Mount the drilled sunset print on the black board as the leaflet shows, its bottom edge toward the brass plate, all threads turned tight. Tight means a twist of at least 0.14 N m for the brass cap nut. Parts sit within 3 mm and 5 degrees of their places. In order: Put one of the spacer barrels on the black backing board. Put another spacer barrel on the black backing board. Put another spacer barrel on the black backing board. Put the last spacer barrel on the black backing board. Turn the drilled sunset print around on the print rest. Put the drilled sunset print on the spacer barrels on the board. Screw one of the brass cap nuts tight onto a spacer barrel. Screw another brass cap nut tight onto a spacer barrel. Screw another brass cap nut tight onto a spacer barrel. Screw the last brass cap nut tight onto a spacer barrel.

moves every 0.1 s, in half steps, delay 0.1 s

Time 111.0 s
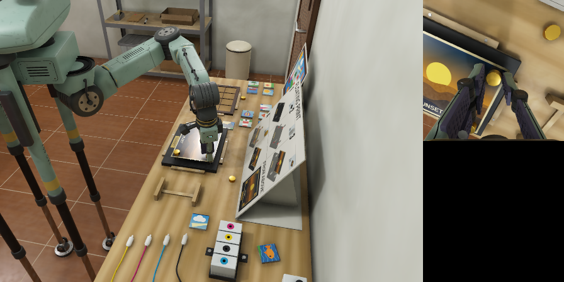C539 R497671453504599514519513403028e461605527

R500500500500494500500
R500500500496466498500e496492502
R500500500492434498500
R500500502490418496500
R502502502488414496500e488498512
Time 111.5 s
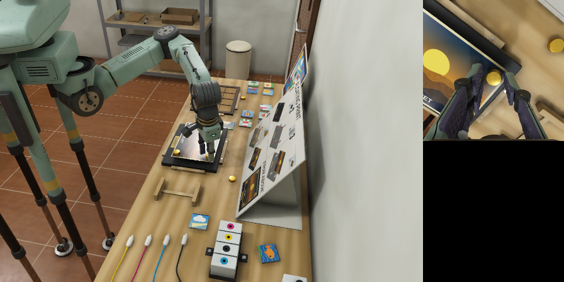C539 R497671453501599511556509417030e460605529

R502502502488414496500
R500502502488416496500e484494514
R500502502490414496500
R502500502490420498482
R502500500492448498500e488492510
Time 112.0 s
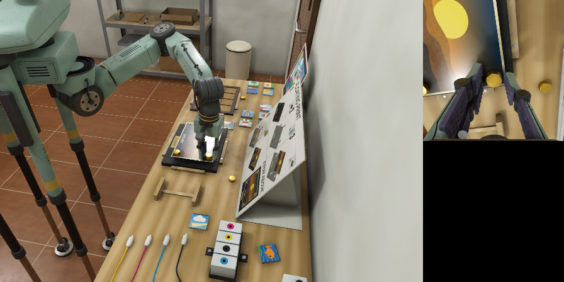C539 R498671453500600502596501472030e457604532

hold
hold
hold
hold
hold
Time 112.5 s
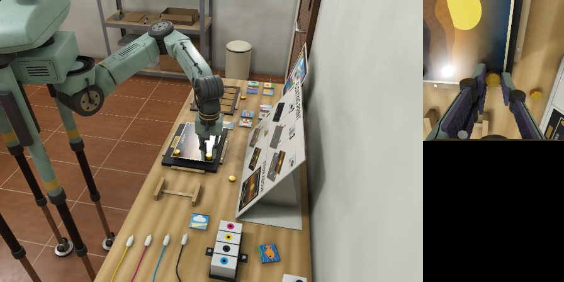C539 R498671453500600500599500487020e455602533

hold
R500500500500550500500
R498502500500598500500
R498502500500620500500e506530504
R498502500500622500490
R498500500500622500500e506526500
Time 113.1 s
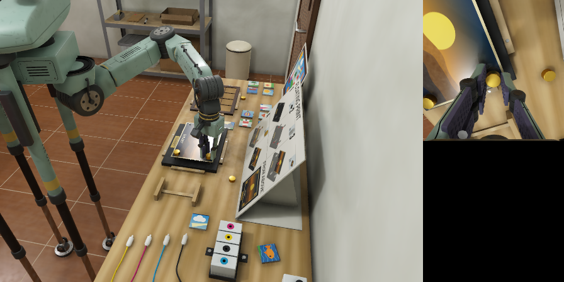C539 R498671453500600499576500436020e456607534

R498500500500622500500
R498500500500622500500e504524502
R498500500500624500500
R498500502500622500500e504518498
R498500502500624500500
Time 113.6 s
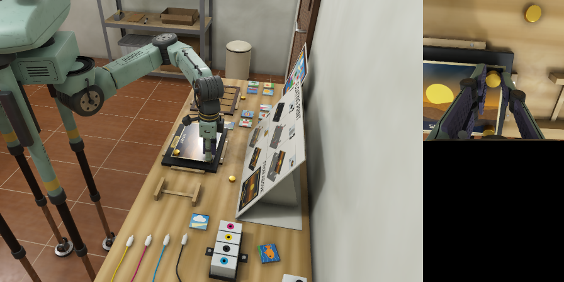C539 R498671453500600500477500403020e458614534

R500500502500624500500e502520502
R500500502500624500500
R500500502500622498500e502518500
R500500502500620498500
R500500502500622500500e500512502
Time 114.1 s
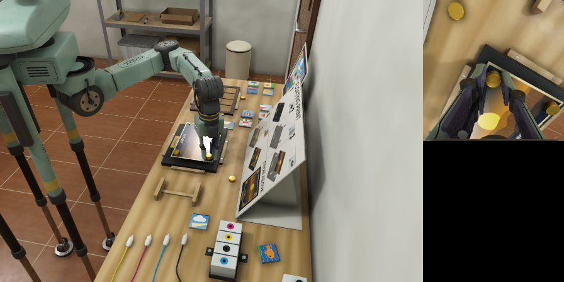C539 R498671453500600500402500479020e459620534

R500500502500622500500
R500500502500622498500e502514498
R500500502500622498500
R502500502500624498500e502516498
R502500502500622500500e502514498
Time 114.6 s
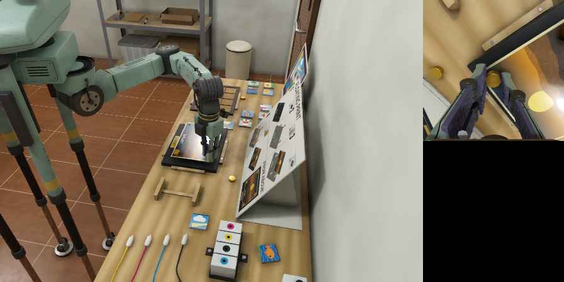C539 R498671453500600500447500585020e459625534

R502500502500622500500e496482504
R502500502500624498500e496474502
R500500500500624498500e498490502
R500500500500616500500
R500500500500590500500e502510498
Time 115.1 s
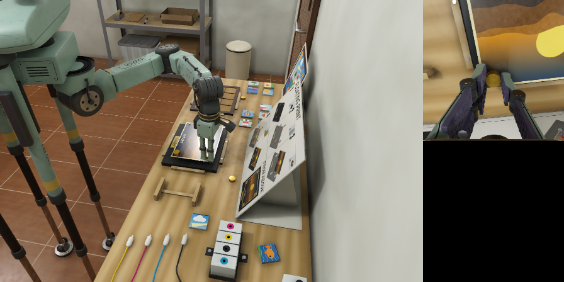C539 R498671453500600500542500591020e459623534

R500500500500558500510
hold
R500500500500498500500
R500500500500452500500e498490502
R500500500500410500500
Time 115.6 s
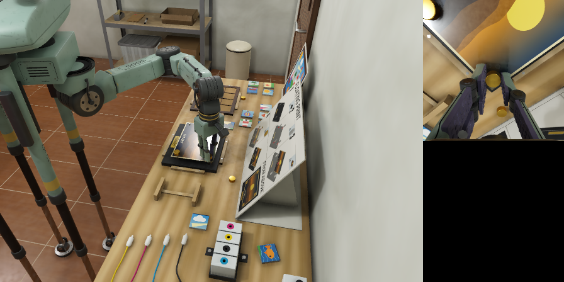C539 R498671453500600500577500563020e459625534

R500500500500388500500e496482504
R500502500500384500500
R500500500500384500500e496484504
R500500500500382500500
R500500500500386500500e496480502
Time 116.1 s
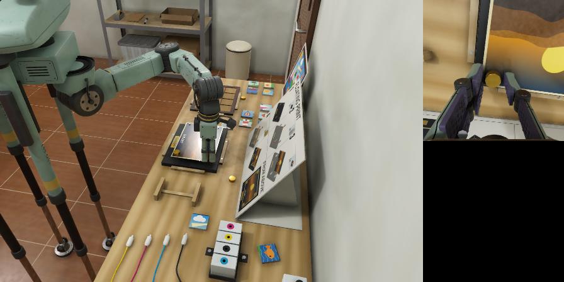C539 R498671453500600500494500600030e459621534

R498502500500384500500
R498500500500384500500e496482502
R500500500498382500500e496480500
R500500500498382500500
R500500500500382502500e496478500
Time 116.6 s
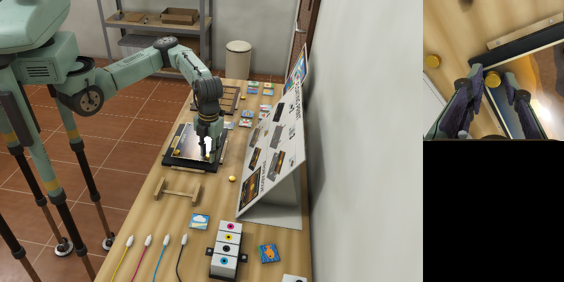C539 R498672453500600500411500545030e458616534

R500500500500386502500
R500500500500386500500e496476498
R500500500500382500500
R500500500500384500500e496472496
R500502498500384500500
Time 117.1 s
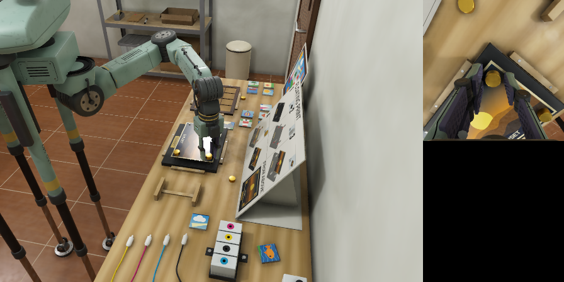C539 R498672453500600500423500436030e457609534

R500500498500384500500e496472496
R500500500500384500500
R502500500500384500500e494472496
R500502500498386500500e492468494
R500500500498386500500
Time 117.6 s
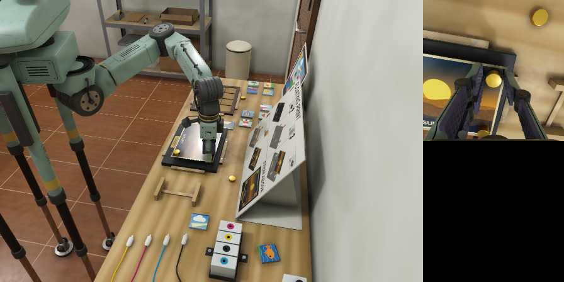C539 R498672453500600500508500400030e456603533

R500500500500384500500e498494500
R500500500500390500482
R502500500500430500500e500504502
R500500500500478500500
R500500500500542500500
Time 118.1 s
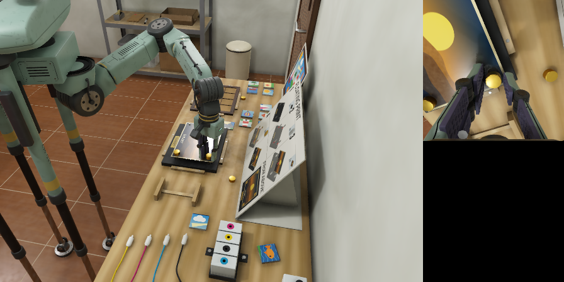C539 R498672453500600500584500446025e455600532

R498500500500594500500e504524506
R498500500500620500500
R498500500500626500500e506530504
R500500500500624500490
R500500500500624500500e506526502
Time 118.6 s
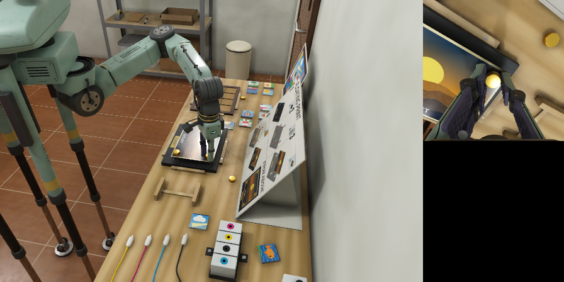C539 R498672453500600500524500403020e456607534

R500500500500622500500
R500500502500622500500e504524502
R500500502500626500500
R500500502500624500500e504522500
R500500502500624500500
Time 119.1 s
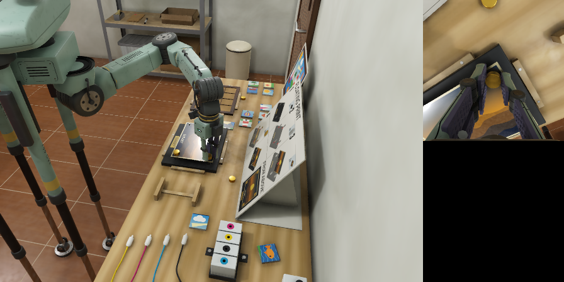C539 R498672453500600499423499436020e458614534

R500500502500622498500e502516500
R500500502500624498500
R500500502500622500500e502516500
R500500502500624500500
R500500502500624498500e500516502
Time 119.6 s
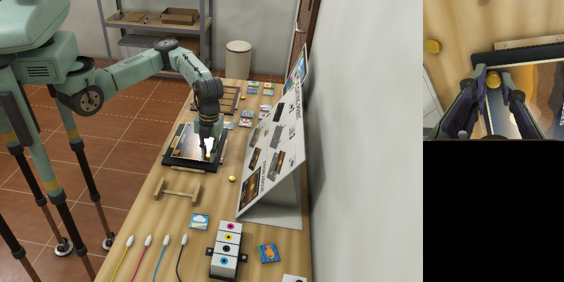C539 R498672453500600500409500542020e458619534

R500500502500626498500
R500500502500624500500e500514502
R500500502500624500500
R500500500500622500500e502512500
R500500500500626500500
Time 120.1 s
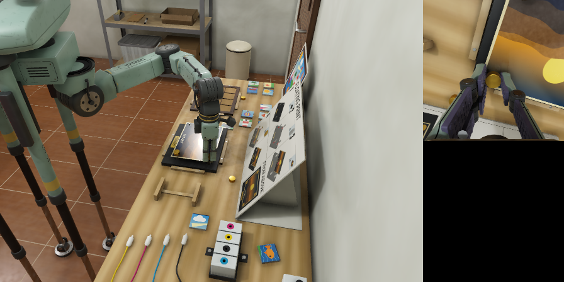C539 R498672453500600500498500600020e459624534

R500500500500618500500e502510498
R500500500500590500500
R500500500500558500500
R500500500500528500500
hold
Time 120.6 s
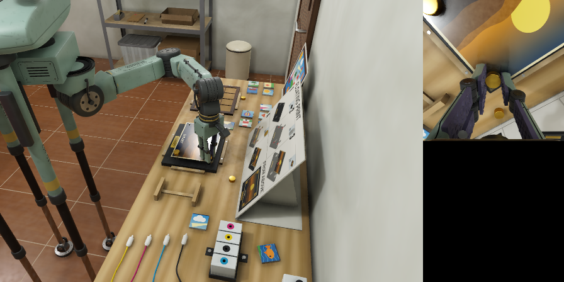C539 R498672453500600500577500564020e460626534

hold
R500500500500498500510
R500500500500488500500
R500500500500450500500e498492504
R500500500500410500500
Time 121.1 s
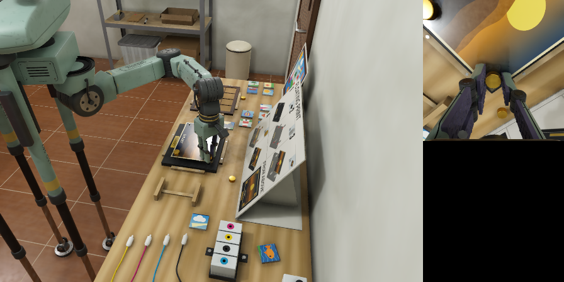C539 R498672453500600500577500563024e460627534

R500500500500388500500e496484504
R500502500500386500500
R500500502500384500500
R498498500498386500500e498484500
R498500500500384500500
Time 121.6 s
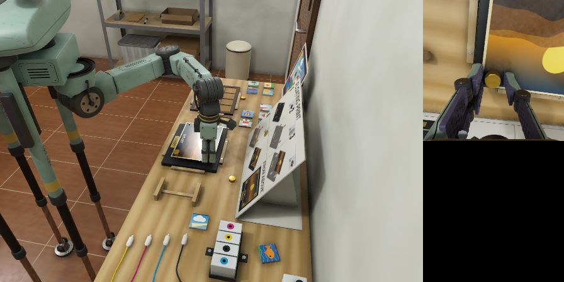C539 R498672453500600500484500599030e459623534

R500500500500384500500e498480500
R500500500500384500500
R500498500500384500500e498484500
R500498500500384500500
R500500500500384500500e496480502
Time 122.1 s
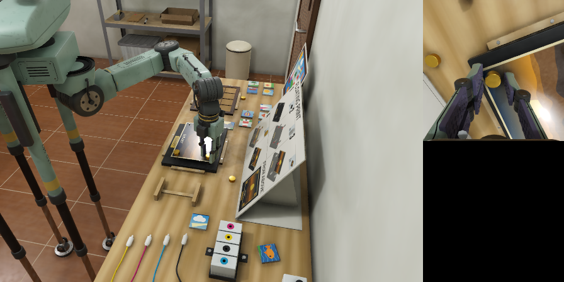C539 R498672453500600500411500545030e458619534

R500500500498384500500
R500500500498384500500e496476498
R500500500500386502500
R500500500500384502500e498476496
R500500498500384500500
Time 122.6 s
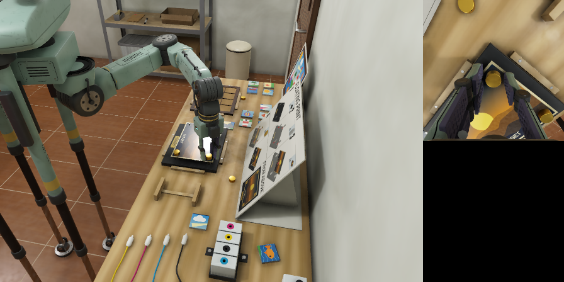C539 R498672453500600500417500445030e457614534

R500500500500384500500e496476498
R500500500500384500500
R502498500500386500500e494474500
R500500498500384500500
R500500500500386500500e494472496
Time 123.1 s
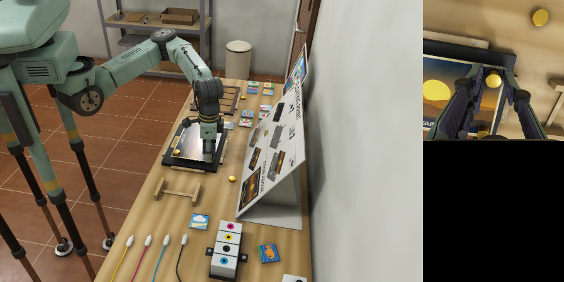C539 R498672453500600500508500400030e457608534

R500500500500382500500
R500498502500392500482e492470496
R500500500498430500500
R500500500500478500500
R500500500500542500500
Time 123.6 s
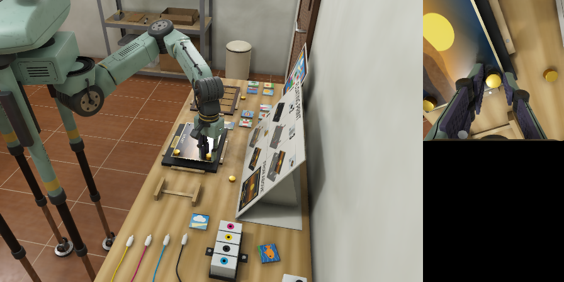C539 R498672453500600499585500447021e455601533

R500500500500594500500e504522506
R500500500500620500500
R500500500500624500500e506528504
R500500500500624500500
R500500500500624500500e504528506
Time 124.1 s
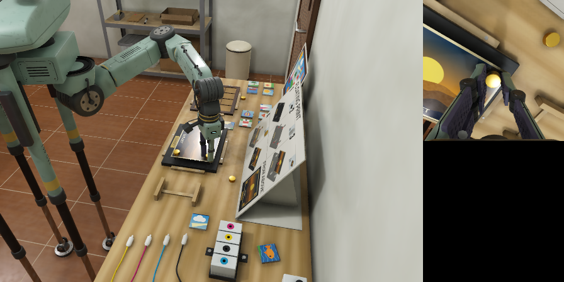C539 R498672453500600500524500403020e456607533

R500500500500622500500
R500500500500624500500e502524506
R500500502500624500500
R500500502500622500500e502520502
R500500502500622500500
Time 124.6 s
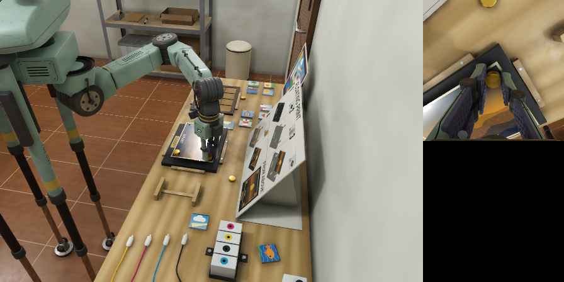C539 R498672453500600500422500437020e458614534

R500500500500626500500e502518502
R500500500500624500500
R500500502500624500500e500520504
R500500502498622500500e500518502
R500500502500626500500
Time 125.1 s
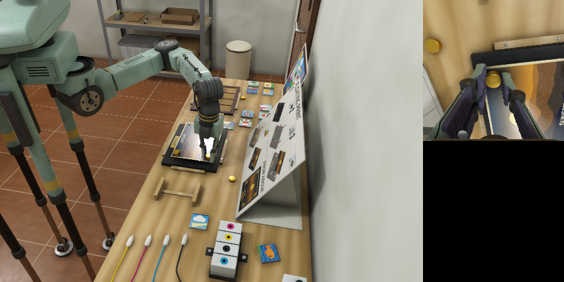C539 R498672453500600500409500541020e459620534

R500500500500624500500e502516500
R500500500500624500500
R500500500500624500500e500512502
R500500500500622500500
R500500500500626500500e500512502
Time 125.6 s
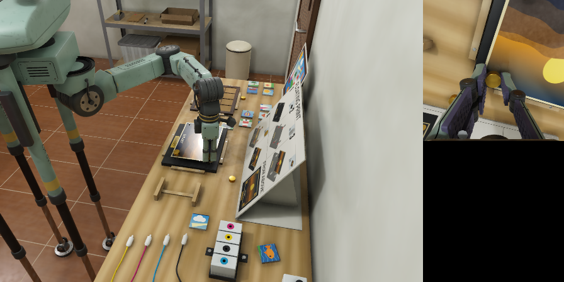C539 R498672453500600500498500600020e459624534

R500500500500618500500
R500500500500590500500
R500500500500558500510e498502504
R500500500500526500500
R500500500500498500500
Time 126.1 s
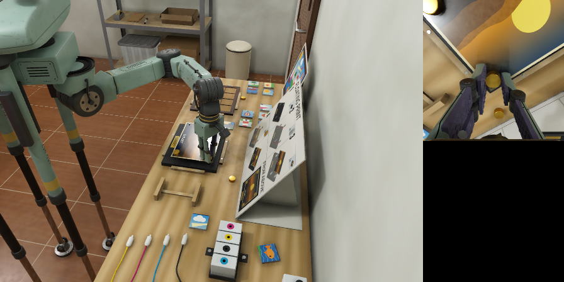C539 R498672453500600500577500564021e460627534

R500500500500452500500
R500500500500410500500e498490502
R498500500500386500500
R498500500500384500500
R500498500500386500500e498486502
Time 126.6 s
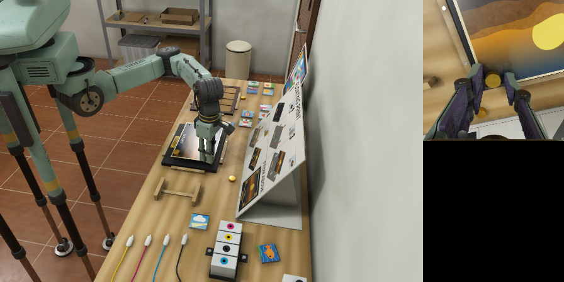C539 R498672453500600500535500594030e459625534

R500500500500384500500
R500500500500384500500e496482504
R500500500498384500500
R500498500500386500500e498482500
R500500500500384500500
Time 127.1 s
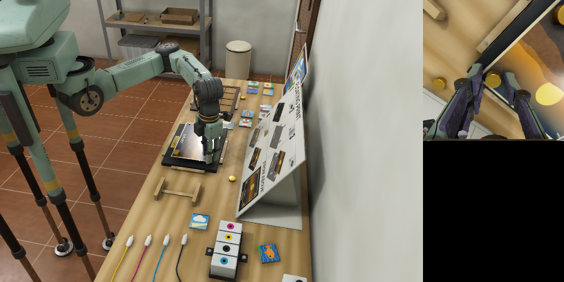C539 R498672453500600500437500577030e459621534

R500500500500386500500e496480502
R500500500500384500500
R500498500500384500500e496480502
R500500500498384500500
R500500500500384500500e496478500
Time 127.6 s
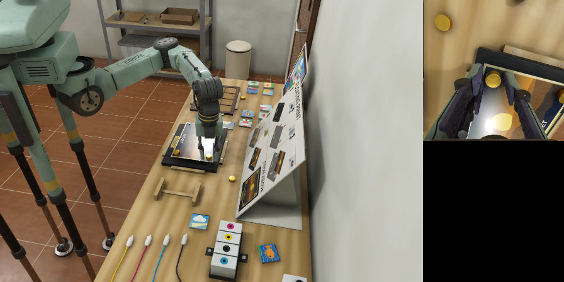C539 R498672453500600500401500483030e458617534

R500500500500382502500
R500500500500386502500e498476496
R500500500500384500500
R500500500500384500500e494474500
R500500500500382500500
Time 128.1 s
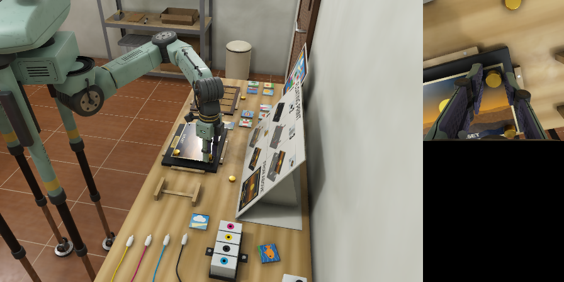C539 R498672453500600500465500406030e457611534

R502498500500382500500e494472498
R500498500500384500500
R500500500500384500500e494470496
R500500500500394500500
R500500500498430500500
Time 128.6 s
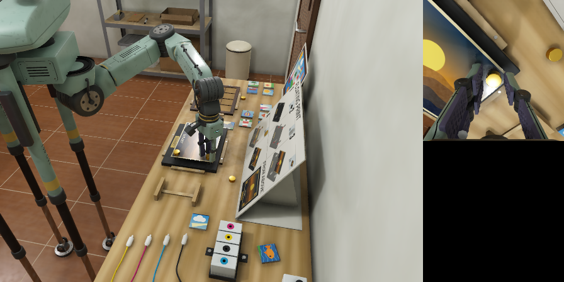C539 R498672453500600500564500424030e456604533

R500500500
R500500500500496500500
hold
hold
R500500500500498500482
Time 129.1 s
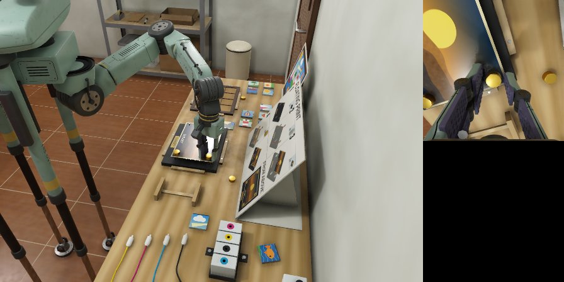C539 R498672453500600500585500447030e455602533

R500500500500504500500
R500500500500548500500e502508500
R500500500500594500500
R500500500500618500500e506528504
R500500500500626500500
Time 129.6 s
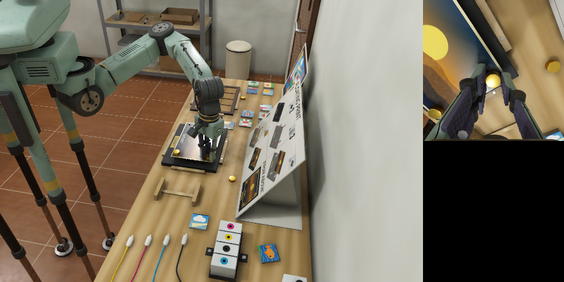C539 R498672453500600500564500423020e456604533

R500500500500626500500e504526506
R498500500500624500500
R498500500500624500500e502524506
R498500502500624500500
R500500502500624500500e504522500
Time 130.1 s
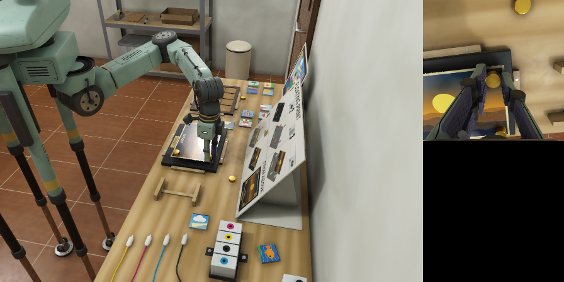C539 R498672453500600500458500409020e457612534

R500500502500622500500
R500500502500626500500e502520502
R500500502500622500500
R500500502500624500500e500518504
R500500502500624500500
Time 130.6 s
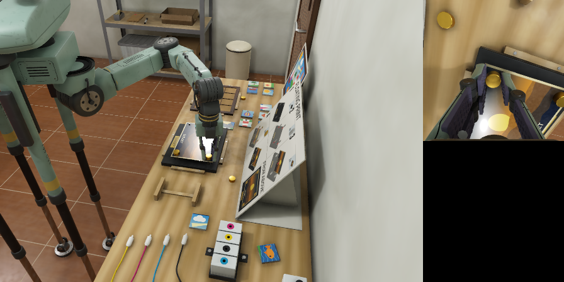C539 R498672453500600500400500498020e458618534

R500500502500626500500e502516500
R502500502500624500500
R502500502500622500500e500512502
R502500502500622500490
R502500502500624498500e500514502
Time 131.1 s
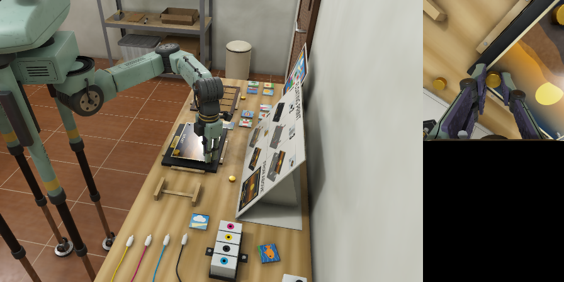C539 R498672453500600500455500589020e459622534

R502500500498626498500
R502500500500622500500e500510502
R502500500500618500500
R502500500500590500500
R500500500500558500510
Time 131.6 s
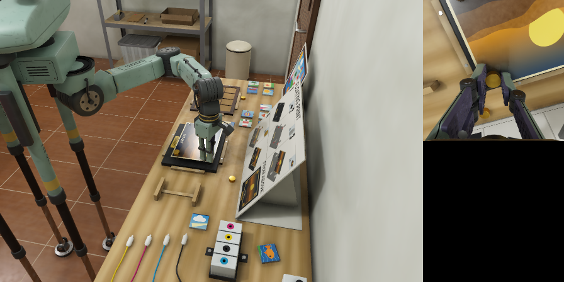C539 R498672453500600500560500580020e459626534

R500500500500526500500
R500500500500498500500e498496502
R500500500500452500500e498486502
R500500500500410500500
R500498500500386500500e498486502
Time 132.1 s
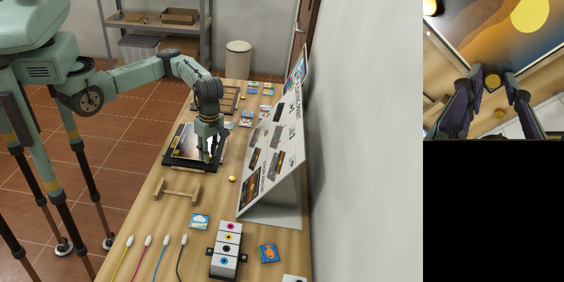C539 R498672453500600500563500578030e459625534

R500500500500382500500
R500498500500384500500e498488502
R500498500500382500500
R498498500500384500500e498482500
R498500500500386500500
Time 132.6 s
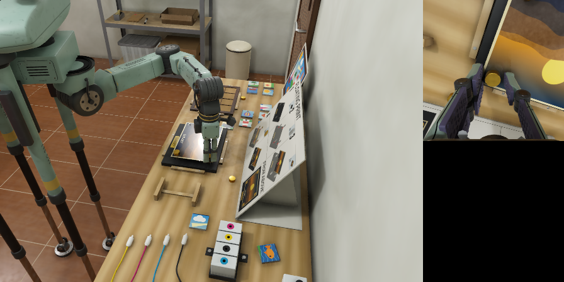C539 R498672453500600500473500596030e459623534

R500500500500384500500e496478502
R500498500500382500500
R500498500500384500500
R500498500498384500500e496480500
R500500500498386500500
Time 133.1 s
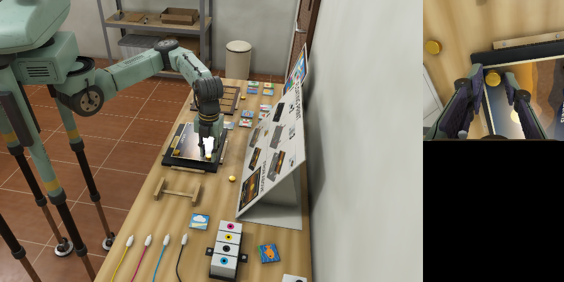C539 R498671453500600500403500524030e458619534

R500498498500386500500
R500498498500384500500e498478498
R500498500500386500500
R500500500500386502500e496474498
R500500500500382502500
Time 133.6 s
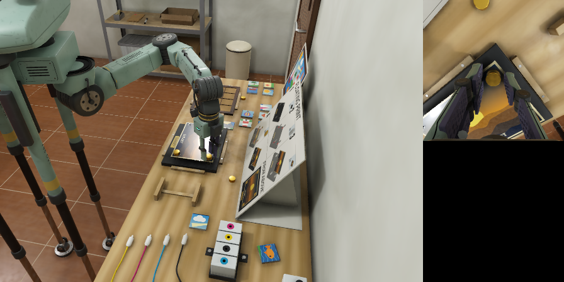C539 R498671453500600500430500429030e457613534

R502498500500384500500e496474496
R500498500500384500500
R500498500500384500500e492470500
R500498500500384500500
R500498500500384500500e492468496
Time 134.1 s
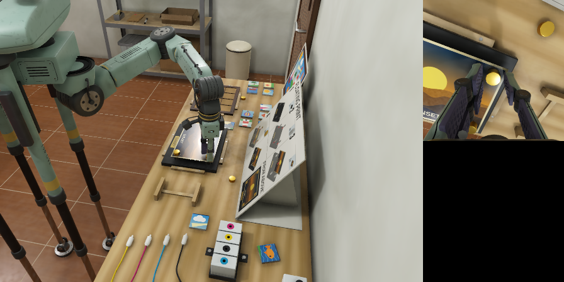C539 R498671453500600500528500404030e456606533

R500500500500392500479
R502500500500428500500
R500500500500478500500
R500500500500540500500e502508502
R500500500498590500500
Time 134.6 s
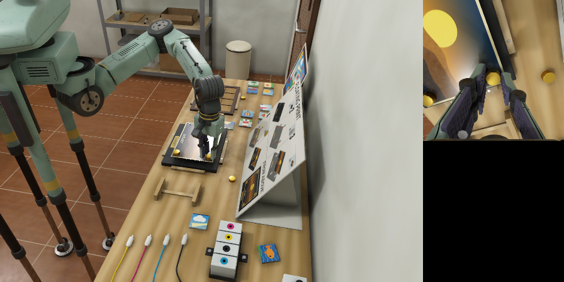C539 R498671453500600500583500444020e455602532

R500500500498612500500e504528508
R500500500500616500500
R498500500500618498500e504526504
R498500500500616498500
R498500500500618500500e504526504
